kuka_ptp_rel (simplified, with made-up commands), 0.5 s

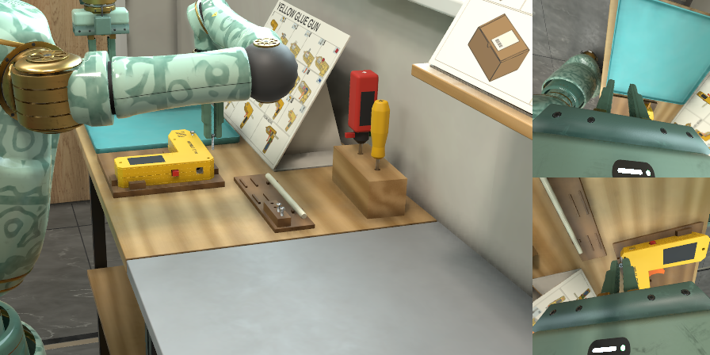R joints 110 29 -86 108 -124 116 -30, 489 -93 108, 0 -1 -100, -95 32 0, 8. L joints 113 61 -78 124 -124 129 90, 443 259 161, 0 0 -100, 94 -33 0, 25. Torso joints 178. Base. Camera -347 -1388 616, 56 75 -36, 81 -59 2

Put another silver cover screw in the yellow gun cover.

R: PTP_REL {A1 0.18, A2 -19.24, A3 -0.45, A4 -14.11, A5 -0.35, A6 -0.80, A7 5.52}
R: GRIP(7.2)
L: PTP_REL {A1 0.02, A2 -0.06, A3 0.00, A4 0.00, A5 -0.01, A6 0.03, A7 0.04}
